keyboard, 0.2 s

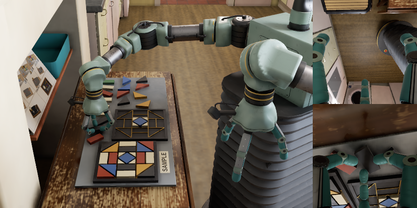R -215 827 1165, 0 100 0, 62 0 79, 30, tips 0 -23 131, 23 13 133, -17 7 131. L 218 548 678, 0 100 0, -51 0 86, 142, tips 0 82 147, 71 -41 147, -71 -41 147. Base. Camera 1600, 1 52 85, 100 -1 0

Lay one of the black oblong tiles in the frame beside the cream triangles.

R> d12 r11 s1 e2 x15
